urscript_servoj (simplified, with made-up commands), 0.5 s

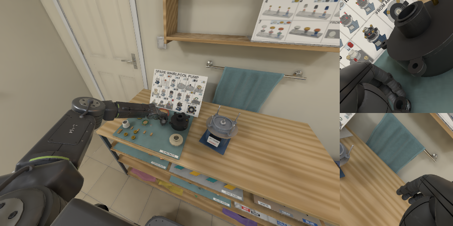R joints 26 109 -3 119 99 -68 29, 419 -384 383, 0 0 -100, 100 0 0, 81, tips 13 -10 103, 18 89 104, 3 90 105, -11 90 102, -24 88 86. L joints 82 40 -115 73 65 -27 42, 638 235 23, 0 1 -100, -97 23 0, 16, tips 13 -24 105, 20 -52 105, 5 -52 106, -8 -33 52, -18 -33 47. Torso joints 713. Base. Head 18 42. Camera 133 25 610, 71 23 -67, 31 -95 0
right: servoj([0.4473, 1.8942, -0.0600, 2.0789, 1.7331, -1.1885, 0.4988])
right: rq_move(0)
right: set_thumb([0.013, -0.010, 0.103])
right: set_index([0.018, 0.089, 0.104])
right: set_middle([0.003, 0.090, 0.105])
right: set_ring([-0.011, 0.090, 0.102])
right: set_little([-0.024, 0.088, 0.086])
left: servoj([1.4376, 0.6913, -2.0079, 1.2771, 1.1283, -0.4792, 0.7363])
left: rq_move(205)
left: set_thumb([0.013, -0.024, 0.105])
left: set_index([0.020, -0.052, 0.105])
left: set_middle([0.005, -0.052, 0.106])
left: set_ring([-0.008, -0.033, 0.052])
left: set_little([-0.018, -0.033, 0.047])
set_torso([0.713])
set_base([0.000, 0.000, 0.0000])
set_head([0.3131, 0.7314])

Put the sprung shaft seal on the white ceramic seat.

right: servoj([0.4500, 1.8929, -0.0634, 2.0793, 1.7319, -1.1884, 0.4985])
left: servoj([1.5529, 0.6867, -1.9994, 1.3534, 1.2287, -0.5703, 0.6623])
left: rq_move(252)
left: set_thumb([0.014, -0.031, 0.103])
left: set_index([0.020, -0.049, 0.105])
left: set_middle([0.005, -0.048, 0.104])
left: set_ring([-0.008, -0.034, 0.050])
left: set_little([-0.018, -0.034, 0.046])
